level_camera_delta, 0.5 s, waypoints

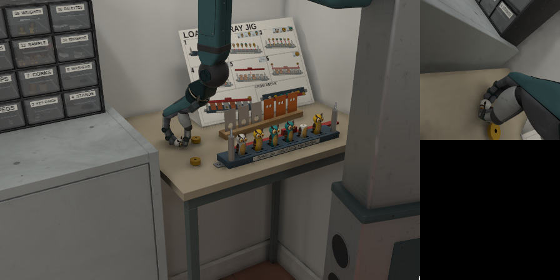R -97 534 1158, 2 100 4, -85 0 52, 25, tips 15 27 125, 24 66 126, 6 67 125. Base. Camera 551, -1 42 91, 100 2 0

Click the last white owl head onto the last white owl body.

R500500500500500500493t500504499i500495499m500497499 B500500500
